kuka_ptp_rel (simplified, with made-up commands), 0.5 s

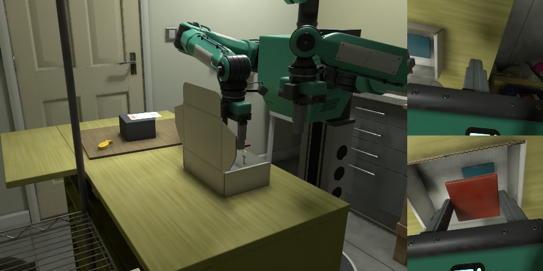R joints 105 -9 -101 77 107 -80 84, 515 197 122, 0 -1 -100, 0 100 -1, 77. L joints 104 75 -86 121 -78 103 -133, 452 389 201, 0 0 -100, 0 100 0, 0. Torso joints 652. Base. Camera 1078 992 463, -48 -82 -32, -86 51 0

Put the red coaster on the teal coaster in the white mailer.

R: PTP_REL {A1 -0.89, A2 -1.95, A3 -0.19, A4 -2.20, A5 -0.42, A6 0.07, A7 -0.15}
R: GRIP(68.6)
L: PTP_REL {A1 -0.03, A2 0.09, A3 -0.01, A4 -0.03, A5 -0.03, A6 -0.04, A7 -0.12}
